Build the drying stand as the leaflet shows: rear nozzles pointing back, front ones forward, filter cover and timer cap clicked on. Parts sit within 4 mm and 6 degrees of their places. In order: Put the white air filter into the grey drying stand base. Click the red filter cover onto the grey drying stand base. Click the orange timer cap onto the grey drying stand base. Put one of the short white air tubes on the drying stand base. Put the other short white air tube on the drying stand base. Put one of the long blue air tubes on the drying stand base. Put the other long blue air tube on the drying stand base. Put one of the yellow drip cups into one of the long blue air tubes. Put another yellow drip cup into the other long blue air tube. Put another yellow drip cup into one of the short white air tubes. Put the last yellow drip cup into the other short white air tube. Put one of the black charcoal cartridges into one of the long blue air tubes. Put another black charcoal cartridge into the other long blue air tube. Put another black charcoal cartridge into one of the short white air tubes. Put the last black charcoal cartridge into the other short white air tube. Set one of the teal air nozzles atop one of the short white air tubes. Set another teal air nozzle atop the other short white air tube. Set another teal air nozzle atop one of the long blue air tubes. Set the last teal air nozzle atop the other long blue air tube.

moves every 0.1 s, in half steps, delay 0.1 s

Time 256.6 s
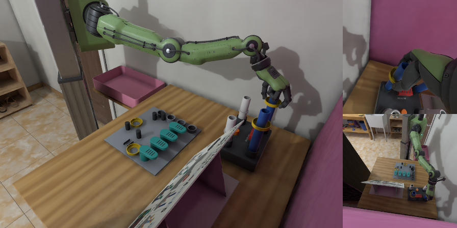C537 R597610418515599507563496422054t516511625i523580625m506580625r490543555e504576453

Rt500497500i499503500m500503500
Rt500496500i500504500m500504500
Rt500493500i500508500m500508500r500498505
Rt500495500r500498507
Rm500505500r500498508
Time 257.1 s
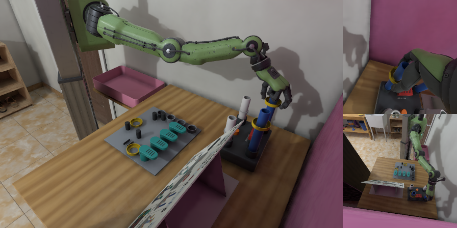C537 R597611417515599507563496422063t516507625i523585625m506585625r490542556e504576453

Rt499499500i501502500r500499506
R500498500
R500488500r500500502
R500476500500498500500
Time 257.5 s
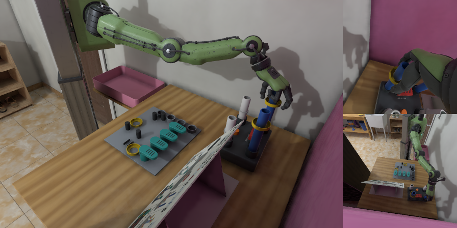C537 R597610417515599507563496422071t515503625i524590625m507590625r490540565e504576453

R500464500500496500500
R500456500500494500500
R500446500500492500500
R500442500500490500500
